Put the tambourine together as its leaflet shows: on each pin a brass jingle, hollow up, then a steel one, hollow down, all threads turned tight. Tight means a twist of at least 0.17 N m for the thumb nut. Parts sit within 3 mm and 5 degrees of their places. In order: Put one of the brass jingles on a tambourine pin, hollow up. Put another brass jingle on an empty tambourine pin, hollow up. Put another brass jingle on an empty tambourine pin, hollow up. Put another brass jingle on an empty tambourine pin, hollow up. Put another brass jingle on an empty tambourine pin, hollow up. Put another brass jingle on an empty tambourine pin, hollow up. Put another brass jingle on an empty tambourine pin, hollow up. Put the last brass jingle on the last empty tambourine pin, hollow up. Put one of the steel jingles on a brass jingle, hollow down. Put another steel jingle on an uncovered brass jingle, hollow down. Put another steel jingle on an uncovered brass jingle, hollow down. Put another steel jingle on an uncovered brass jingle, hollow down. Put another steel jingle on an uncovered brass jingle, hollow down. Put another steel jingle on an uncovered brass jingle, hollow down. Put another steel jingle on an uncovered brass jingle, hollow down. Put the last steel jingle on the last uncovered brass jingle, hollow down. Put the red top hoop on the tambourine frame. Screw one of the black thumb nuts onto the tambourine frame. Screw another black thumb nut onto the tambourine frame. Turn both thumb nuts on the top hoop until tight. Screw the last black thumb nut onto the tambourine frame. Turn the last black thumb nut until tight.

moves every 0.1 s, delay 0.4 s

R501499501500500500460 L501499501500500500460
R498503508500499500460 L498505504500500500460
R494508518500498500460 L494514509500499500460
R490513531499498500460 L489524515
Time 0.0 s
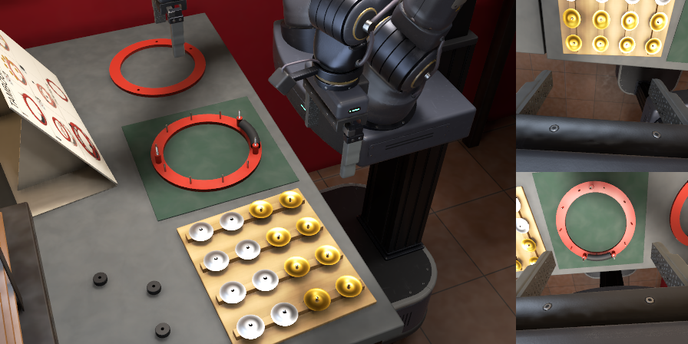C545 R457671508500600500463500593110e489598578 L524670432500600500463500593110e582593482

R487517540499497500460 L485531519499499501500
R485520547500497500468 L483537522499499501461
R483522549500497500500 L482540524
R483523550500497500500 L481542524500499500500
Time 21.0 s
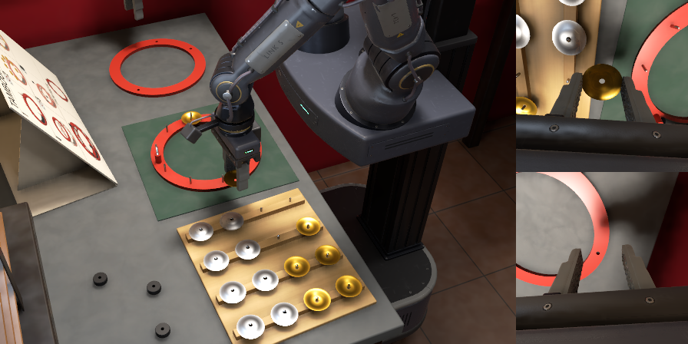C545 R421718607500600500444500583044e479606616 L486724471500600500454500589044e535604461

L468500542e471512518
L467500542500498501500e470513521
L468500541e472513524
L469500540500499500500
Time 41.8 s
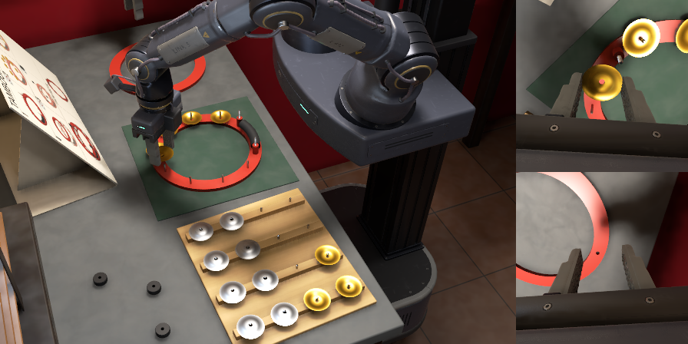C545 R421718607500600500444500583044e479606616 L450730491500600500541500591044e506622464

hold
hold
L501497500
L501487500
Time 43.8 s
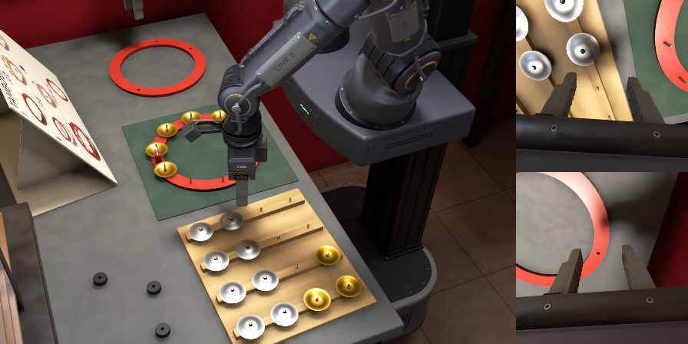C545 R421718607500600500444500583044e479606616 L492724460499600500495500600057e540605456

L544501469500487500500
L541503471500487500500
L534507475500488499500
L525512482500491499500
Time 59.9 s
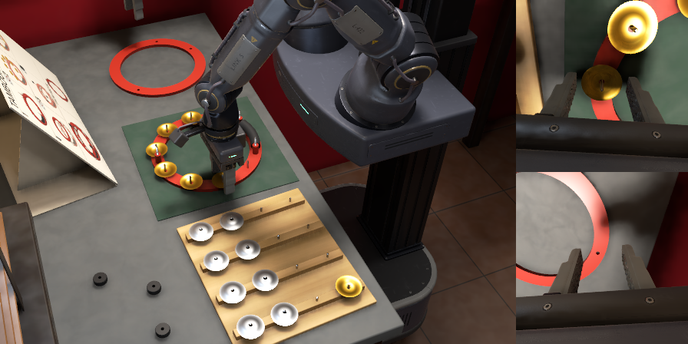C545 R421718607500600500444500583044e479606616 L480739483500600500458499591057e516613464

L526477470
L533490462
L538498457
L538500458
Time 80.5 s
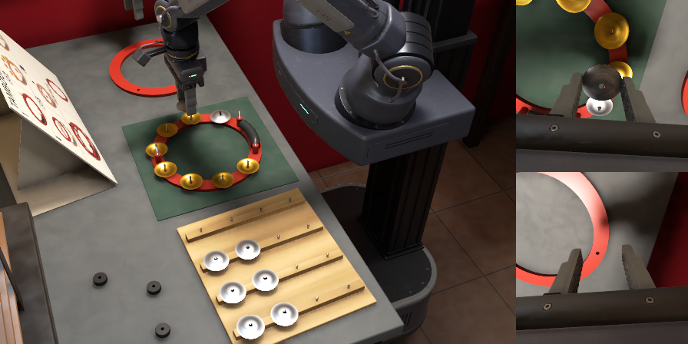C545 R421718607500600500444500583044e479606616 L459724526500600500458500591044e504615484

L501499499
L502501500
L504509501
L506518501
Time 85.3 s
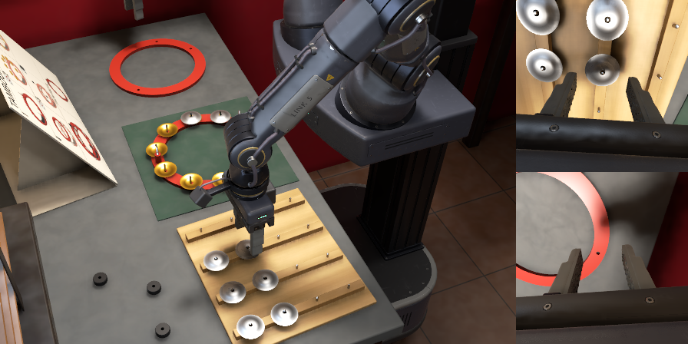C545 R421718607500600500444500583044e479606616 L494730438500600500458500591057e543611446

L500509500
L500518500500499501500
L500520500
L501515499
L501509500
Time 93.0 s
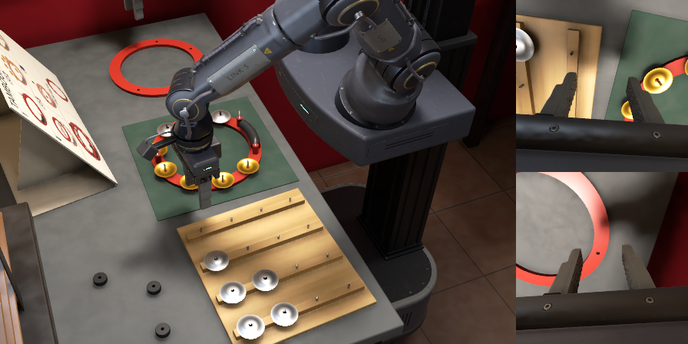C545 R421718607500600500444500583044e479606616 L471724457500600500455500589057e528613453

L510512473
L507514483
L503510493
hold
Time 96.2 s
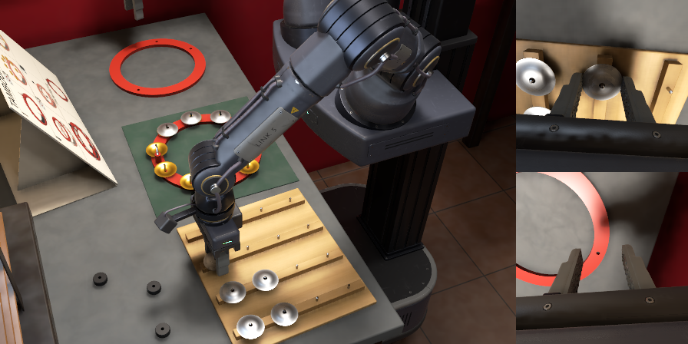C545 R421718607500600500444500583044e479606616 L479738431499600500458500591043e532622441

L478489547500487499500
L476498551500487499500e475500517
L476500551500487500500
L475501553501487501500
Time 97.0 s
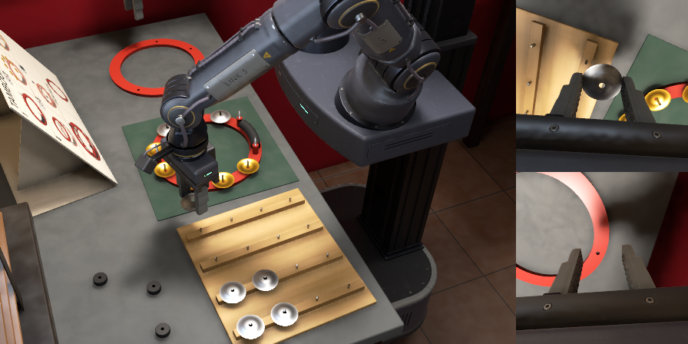C545 R421718607500600500444500583044e479606616 L467724456500600499436501577044e526613454

L477500550501488501500e474508526
L478500547500487500500e476509526
L481500540500487500500
L485500533500487501500
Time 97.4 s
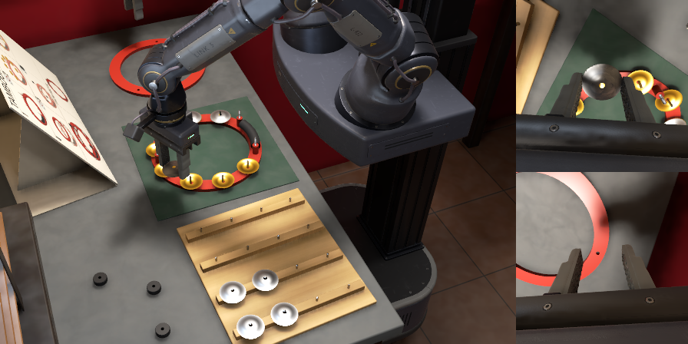C545 R421718607500600500444500583044e479606616 L456724478500600499423501563044e514614465

L489500525500488501500
L494499513500492500500
L499499504
hold
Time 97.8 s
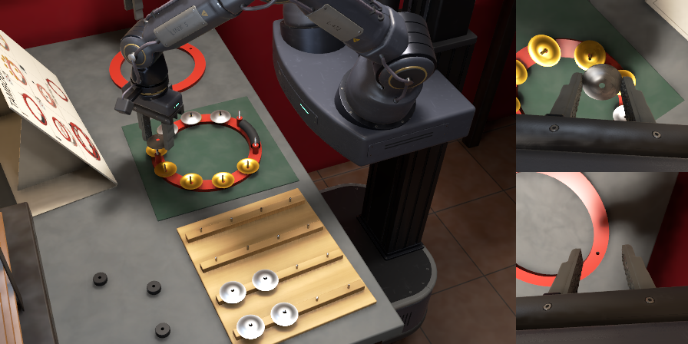C545 R421718607500600500444500583044e479606616 L447724497500600500413501548044e505617476

hold
hold
hold
hold
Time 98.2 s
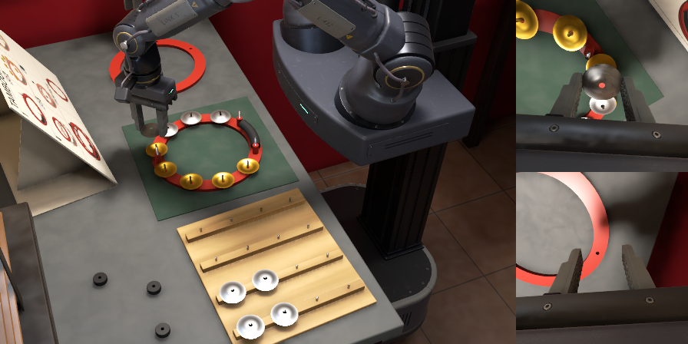C545 R421718607500600500444500583044e479606616 L443724504500600499407501538044e502618481

L501500499
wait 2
L502499499
hold
L502504501
L503513505
L503521506
L503525504500500501500
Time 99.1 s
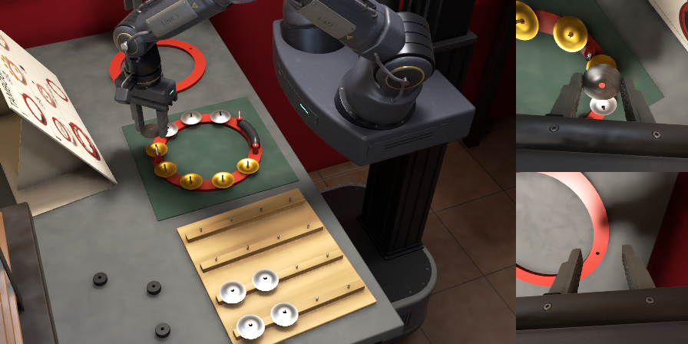C545 R421718607500600500444500583044e479606616 L443724504500600499407501538044e502618481

L502523501
L502520500
L501512499501500500513
L501505499
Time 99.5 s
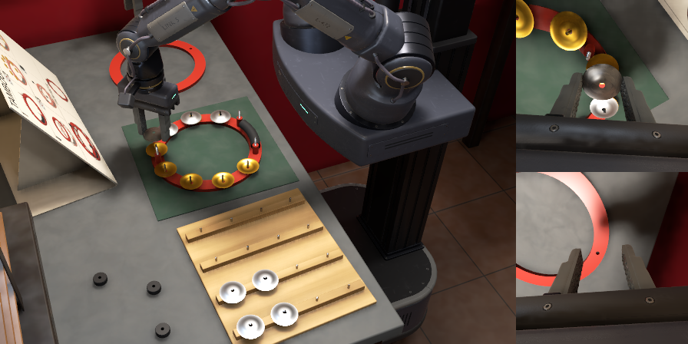C545 R421718607500600500444500583044e479606616 L444729505500600499408501538044e500620482

hold
hold
L501499500
hold
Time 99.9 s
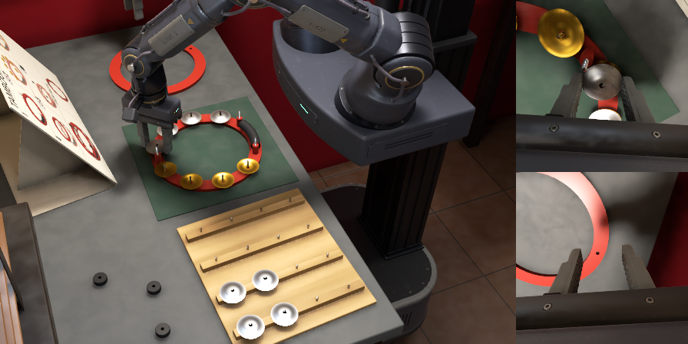C545 R421718607500600500444500583044e479606616 L444738506500600500407500538044e496624483

L501493500
L501481500
L505470494500503500500
L513467482500507500500
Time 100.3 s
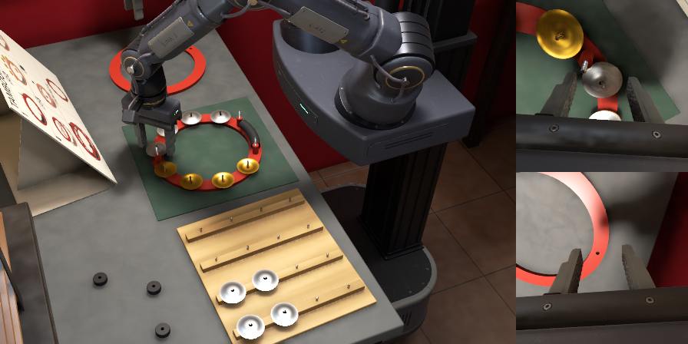C545 R421718607500600500444500583044e479606616 L444738506500600500407500538057e496624483

L521474469500510500500e526481474
L528486460500511500500e527486469
L532496454500511500500
L533499452500511500500
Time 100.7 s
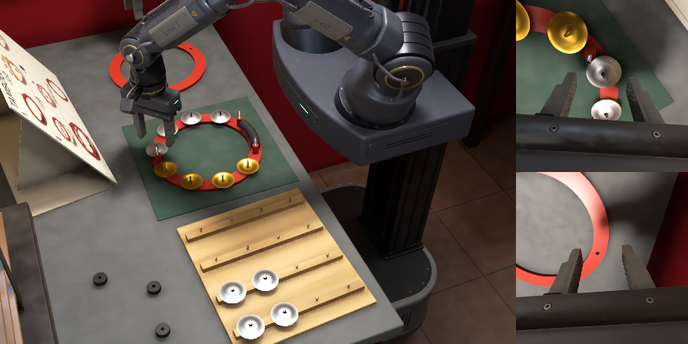C545 R421718607500600500444500583044e479606616 L445729504500600500409500541057e499620482

L533499451500511500500
L533500452500511500500
L533500452500511500500
L533500452499511500500
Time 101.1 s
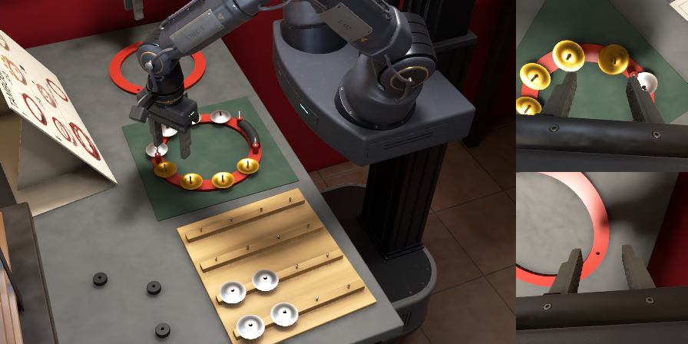C545 R421718607500600500444500583044e479606616 L457724487499600500416499554057e511614471

L532499453499511500500
L532499453500511499500
L533500453500511499500e529501480
L532500453500511500500
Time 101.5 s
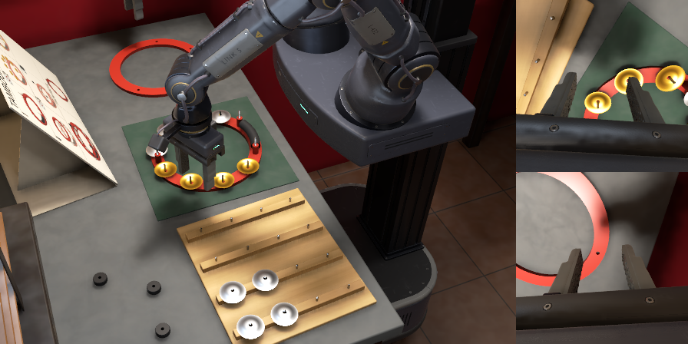C545 R421718607500600500444500583044e479606616 L470724467499600501426499567057e524610460

L533500452500511500500
L532500452499512500500
L530502456499511500500
L527504461500511500500
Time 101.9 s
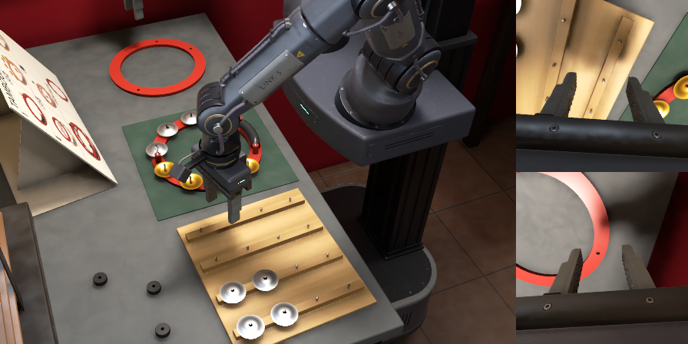C545 R421718607500600500444500583044e479606616 L482724450500600500436499577057e536609452

L521509470500509500500
L515514479500506500500
L508513489499503500500
L504506496
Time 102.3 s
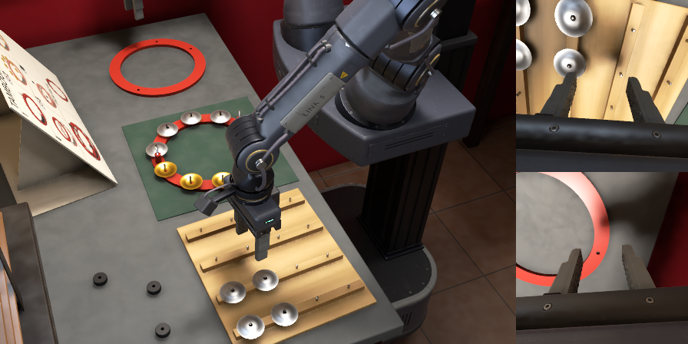C545 R421718607500600500444500583044e479606616 L496725429499600500451499587057e547610447

hold
L501499501500500500500
hold
hold
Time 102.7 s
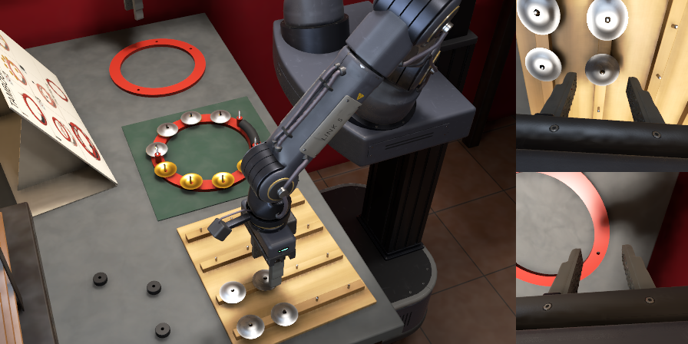C545 R421718607500600500444500583044e479606616 L501730421499600500458500591057e550613443

hold
hold
L500499501
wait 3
L500509500
L500518500
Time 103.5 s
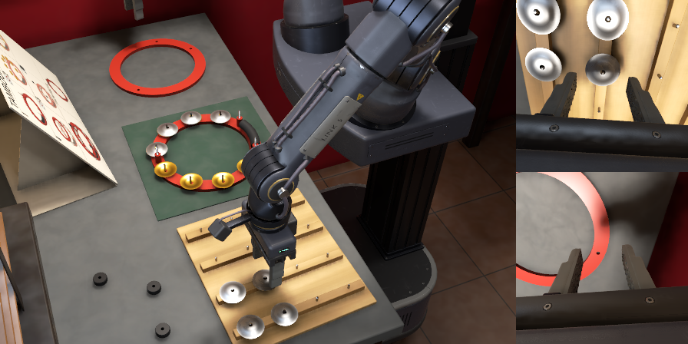C545 R421718607500600500444500583044e479606616 L502730421500600500458500591057e550613442

L500520500
L500515501
L501509501
hold
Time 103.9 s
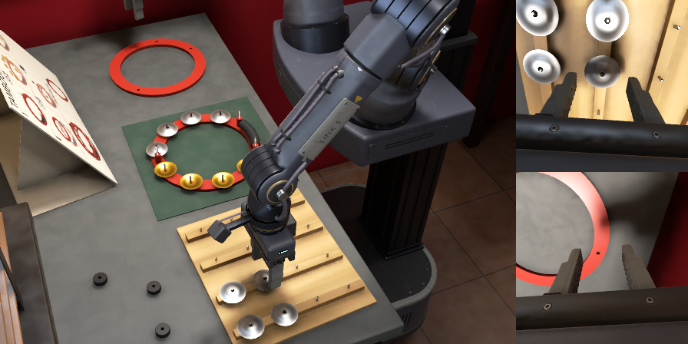C545 R421718607500600500444500583044e479606616 L501733421500600500458500591057e549614442

hold
L501499501500500500483
hold
hold
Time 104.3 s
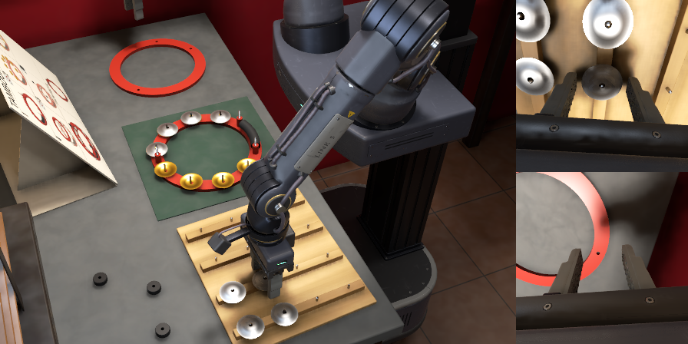C545 R421718607500600500444500583044e479606616 L501738421500600500458500591057e546617439

L500499500
L500497500
L500488500
L500476502500501500500
L495467509500505500500
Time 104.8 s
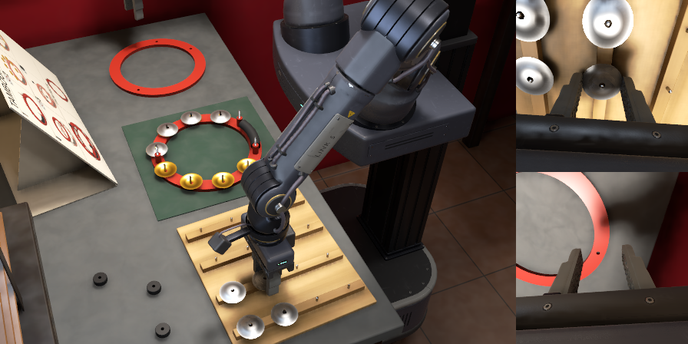C545 R421718607500600500444500583044e479606616 L501738421500600500458500591043e546617439

L488465519500510500500
L478475531500513500500
L471489540500513500500e488498506
L468497544500513500500
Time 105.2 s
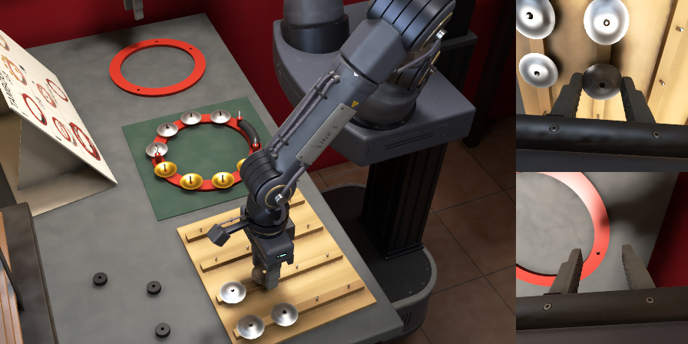C545 R421718607500600500444500583044e479606616 L501733421500600500458500591043e548615441

L468499544500513500500
L468500545500513500500
L468501546500513500500
L467500546500514500500
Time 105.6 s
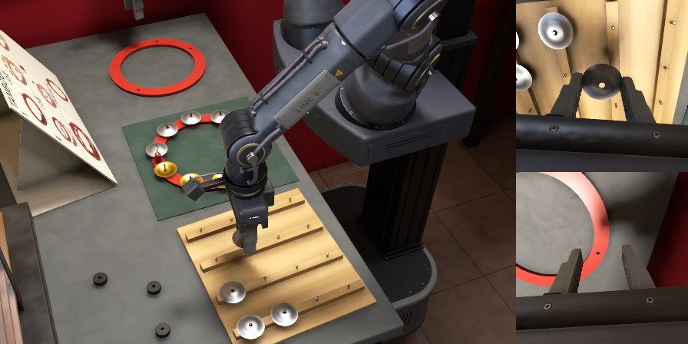C545 R421718607500600500444500583044e479606616 L493724432500600500474500596044e547610446

L468500544501513501500
L467500545501513501500
L468500544500513500500
L469500544500513500500e467513512
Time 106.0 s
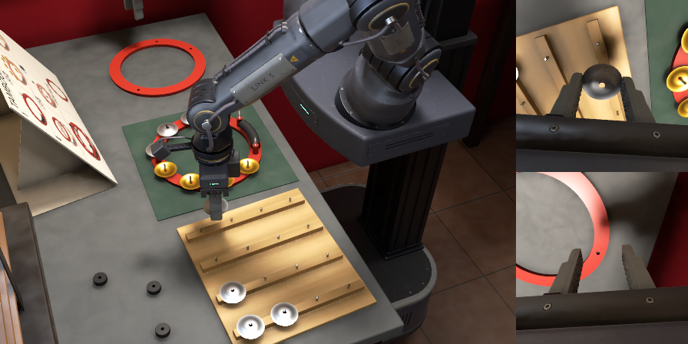C545 R421718607500600500444500583044e479606616 L477724453500600500495500600044e536612449

L469500544500513501500e468515513
L472500539500513501500
L476500534500513501500
L481500527500513500500
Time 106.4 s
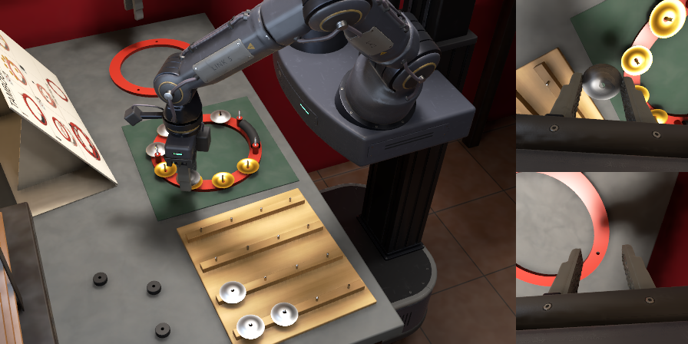C545 R421718607500600500444500583044e479606616 L463724472500600500514500599044e523615453

L486500520500512500500
L492499511500508500500
L498499503
hold
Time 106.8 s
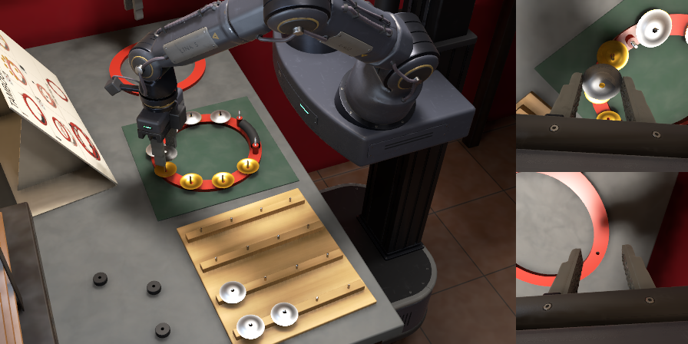C545 R421718607500600500444500583044e479606616 L451724488500600500532500595044e511621459

hold
hold
hold
L502499499
hold
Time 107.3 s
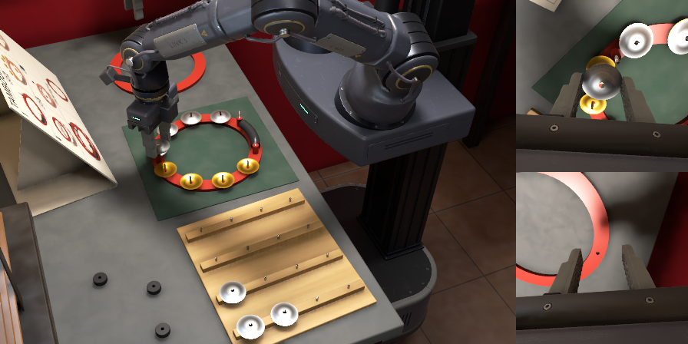C545 R421718607500600500444500583044e479606616 L448724492500600500541500591044e507623462

hold
L501500499
hold
L502501499
L504509499
L507518497
L507524497
L504525498
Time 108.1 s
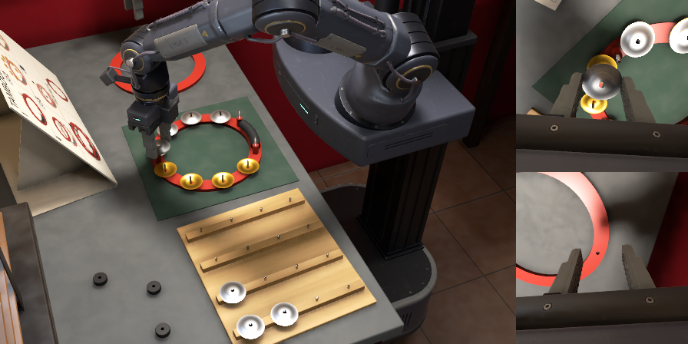C545 R421718607500600500444500583044e479606616 L448724491500600500541500591044e507623461

L502522500
L501516500500500500513
L501508500
hold
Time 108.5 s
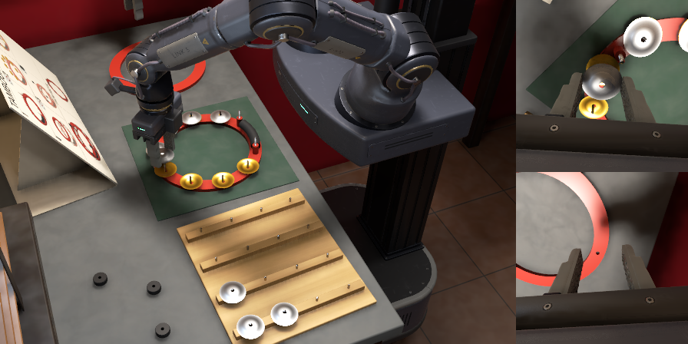C545 R421718607500600500444500583044e479606616 L450731490500600500541500591044e506625461

hold
L501497500
L501488500
L502477498500499500500
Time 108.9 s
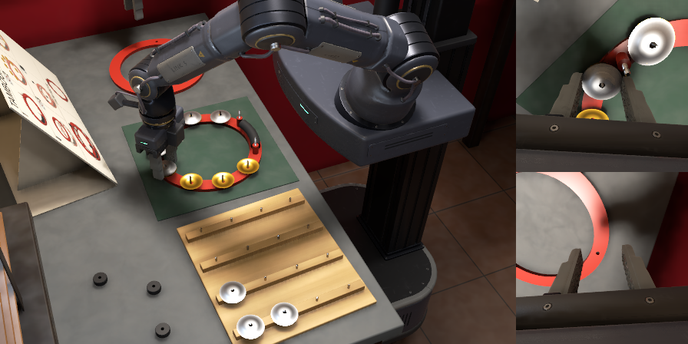C545 R421718607500600500444500583044e479606616 L450738490500600500541500591044e503629461

L506468490500494501500e519484492
L511468479500489500500e525482488
L517479465500486500500
L522490455500485500500
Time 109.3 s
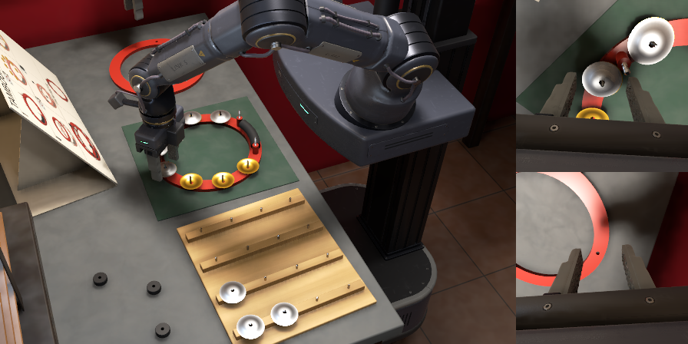C545 R421718607500600500444500583044e479606616 L450736490500600500541500591057e504628461

L525498451501486500500
L525499451500486500500
L525499451500485500500
L524499451500485500500
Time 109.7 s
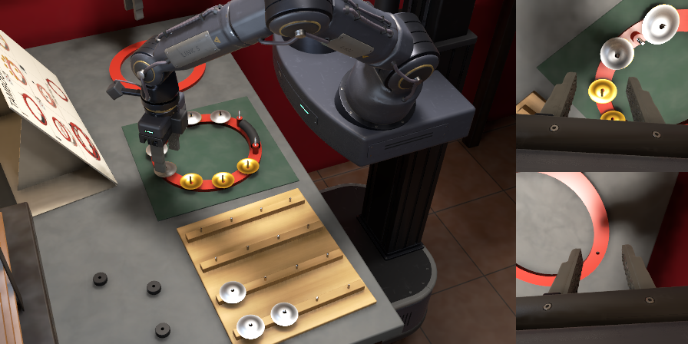C545 R421718607500600500444500583044e479606616 L454725482500600500529500596057e513620457

L524500450500486500500
L524500451500486500500
L525500451500485500500e522501486
L525499451500486500500
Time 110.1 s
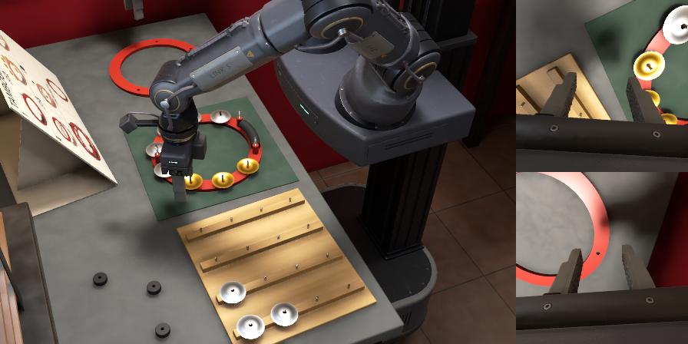C545 R421718607500600500444500583044e479606616 L464724462500600500508500600057e525617451

L525500450500486500500
L523501453499485500500
L521504458499485500500
L518507464500486500500
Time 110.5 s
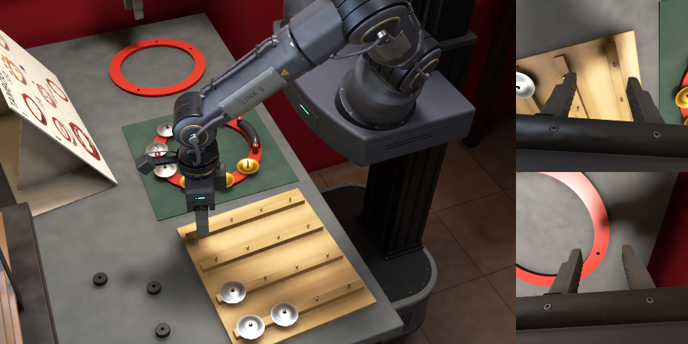C545 R421718607500600500444500583044e479606616 L474724442499600500487499599057e535616446

L514512474500491500500
L509514485500496500500
L504509493
hold
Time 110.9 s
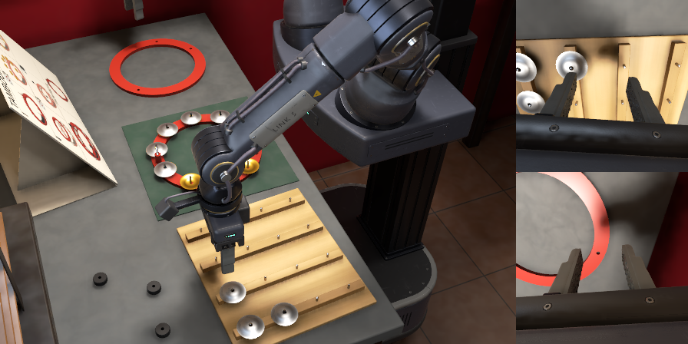C545 R421718607500600500444500583044e479606616 L483725422499600500467500594057e541617441

L500499501499500500500
L501499501
hold
hold
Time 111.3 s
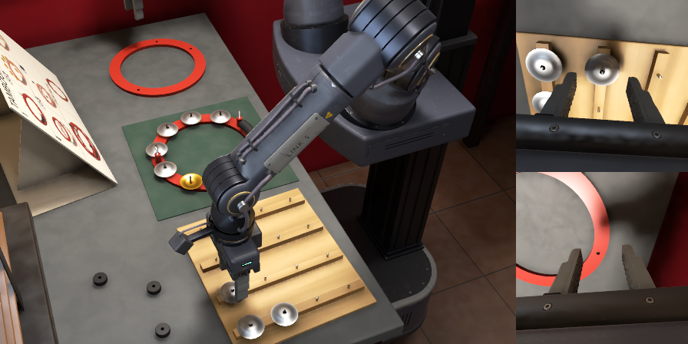C545 R421718607500600500444500583044e479606616 L488730414499600501458499591057e542620438

hold
L500499501
L500499502
hold
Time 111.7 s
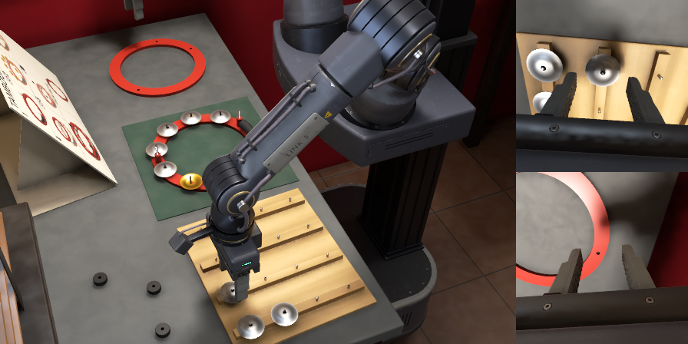C545 R421718607500600500444500583044e479606616 L488730414500600500458500591057e542620438

hold
hold
L500509500
L500517500
L500520500
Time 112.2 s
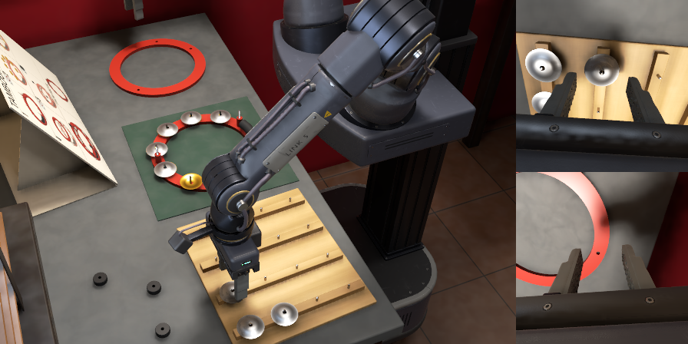C545 R421718607500600500444500583044e479606616 L487730415500600500458500591057e542620439

L500515500500499500500
L501508500
L501503500500500500500
hold
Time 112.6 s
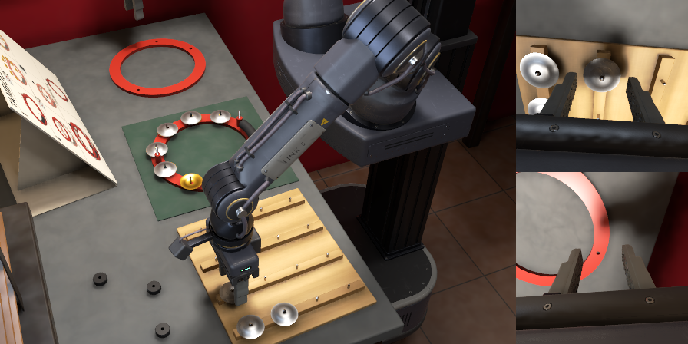C545 R421718607500600500444500583044e479606616 L487735414500600500458500591057e540622437

L501499501500500500483
hold
hold
hold
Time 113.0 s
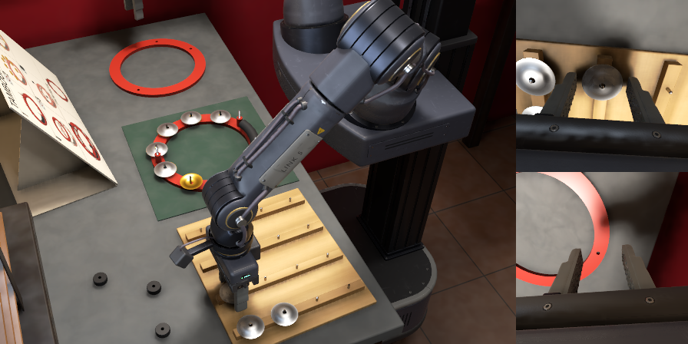C545 R421718607500600500444500583044e479606616 L487738414500600500458500591057e539624436

hold
hold
L500498500
L500488500
L500477502
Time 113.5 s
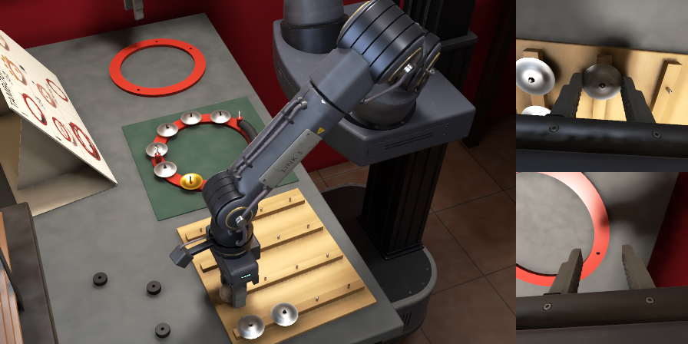C545 R421718607500600500444500583044e479606616 L487738414500600500458500591043e539624436

L498467509500502500500
L495466518500503500500e509482512
L489475532500504500500e502486512
L485487543500504500500
L482496549500504500500
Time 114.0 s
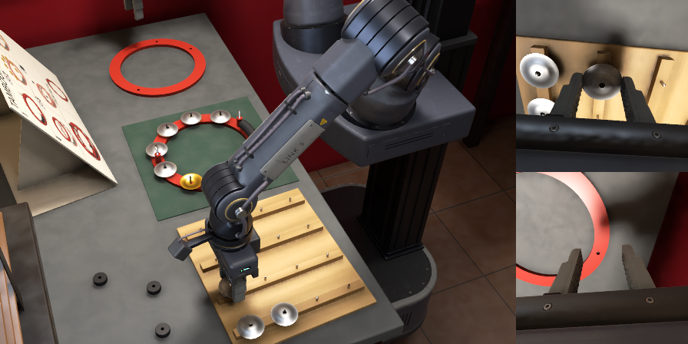C545 R421718607500600500444500583044e479606616 L487732415500600500458500591044e540622438

L482499551500504500500
L483500550501504500500
L483500549501504500500
L482501550500504500500
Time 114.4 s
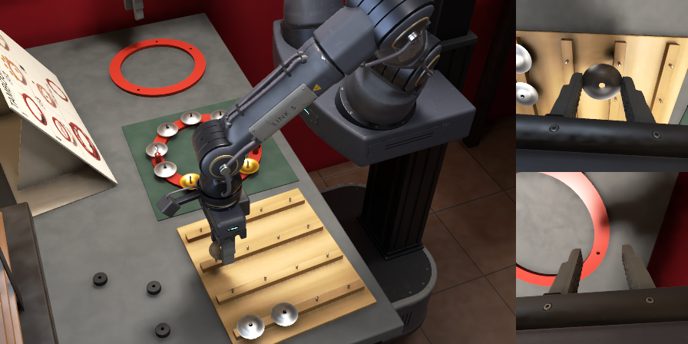C545 R421718607500600500444500583044e479606616 L482724429500600500463500593044e541615443

L482501550500504500500
L483500550500504500500
L484500548501504501500e479503513
L485500543501504501500e480504511
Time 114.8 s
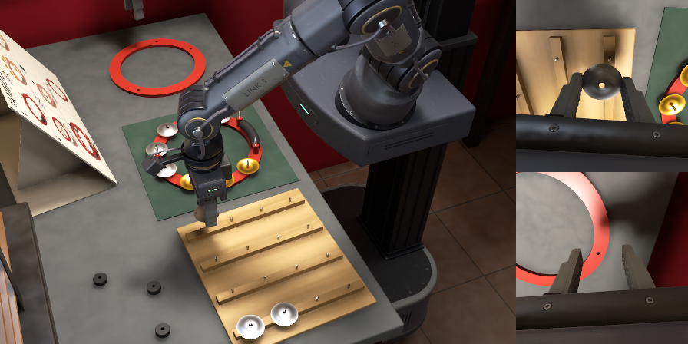C545 R421718607500600500444500583044e479606616 L474724449500600500469500595044e534613449

L487500537500504500500e481505511
L490499530500503500500
L493500522500503500500
L496499512
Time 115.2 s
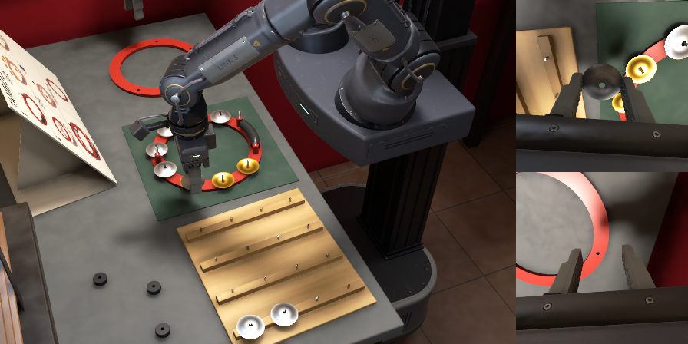C545 R421718607500600500444500583044e479606616 L466724470500600500474500597044e525613455

hold
hold
hold
hold
